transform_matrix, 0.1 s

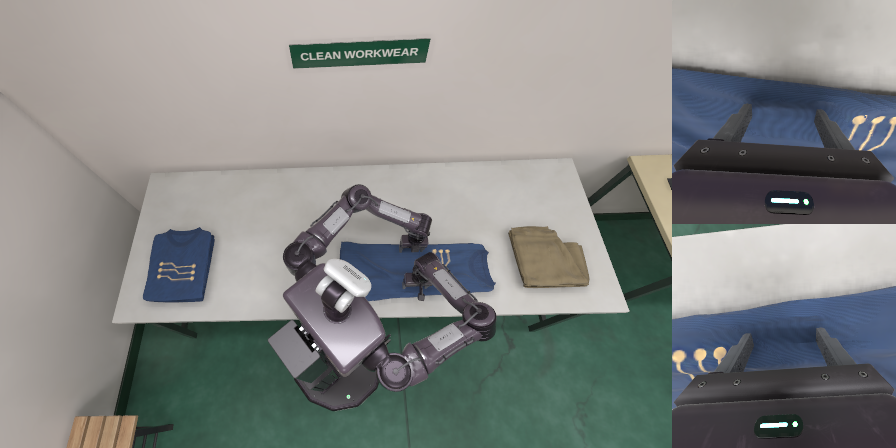R 437 -42 39, 0 0 -100, -78 63 0, 84. L 546 91 39, 0 0 -100, 78 -62 0, 84. Base. Camera -52 -193 1554, 25 36 -90, 77 -64 -4
right matrix: -0.626 -0.780 0.001 0.437 -0.780 0.626 0.000 -0.042 -0.001 -0.001 -1.000 0.039; gripper: 0.084
left matrix: 0.625 0.781 0.000 0.546 0.781 -0.625 -0.001 0.091 -0.001 0.000 -1.000 0.039; gripper: 0.084
base: 0.000 0.000 0.000

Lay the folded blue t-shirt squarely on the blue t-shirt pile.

right matrix: -0.626 -0.779 0.003 0.437 -0.779 0.626 0.002 -0.042 -0.003 -0.001 -1.000 0.028
left matrix: 0.624 0.781 0.002 0.546 0.781 -0.624 -0.001 0.092 0.001 0.002 -1.000 0.028
